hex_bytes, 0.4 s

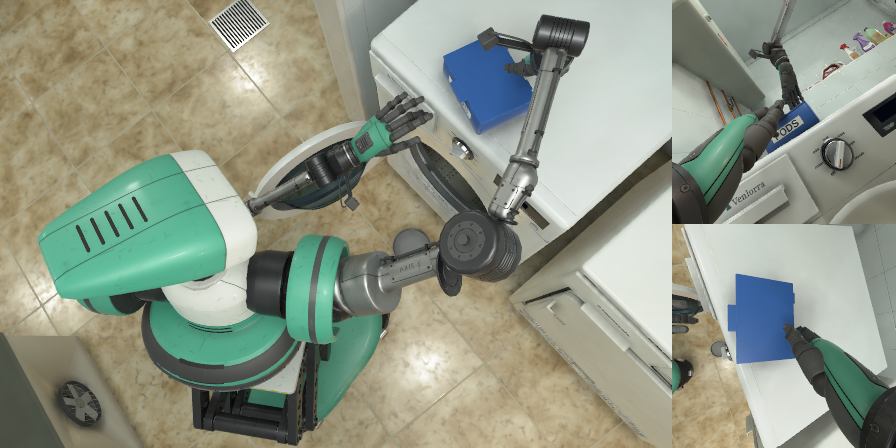R 216 936 424, -9 86 -50, 22 51 83, 30, tips 56 104 74, 27 143 97, 5 154 101, -18 145 97, -40 123 85. L 15 1076 441, 82 45 35, -42 89 -18, 0, tips 56 -104 74, 25 -133 108, 4 -100 125, -16 -134 108, -40 -123 85. Camera 1904, -14 97 22, 99 15 0

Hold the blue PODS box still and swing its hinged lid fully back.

94693A7797C09C3B11B0D800800800800800800800800800800800800800800800800800800800800800FF6800800800800800800800800800800800800800800800
